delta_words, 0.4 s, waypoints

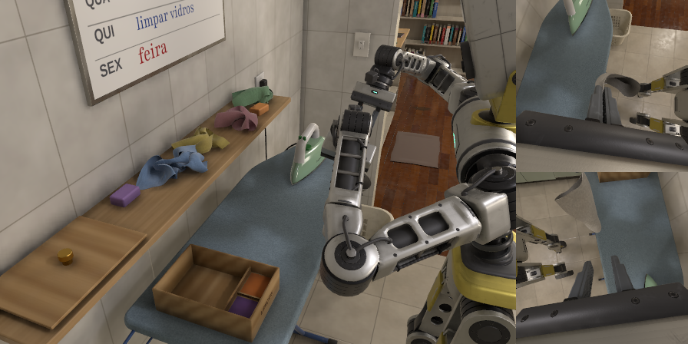R 273 493 1077, -36 86 -36, -90 -21 38, 30. L 198 514 900, 6 80 60, 90 21 -37, 2. Base. Camera 1653, -1 50 87, 100 2 0

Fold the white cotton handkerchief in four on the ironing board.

L right 0 open 1
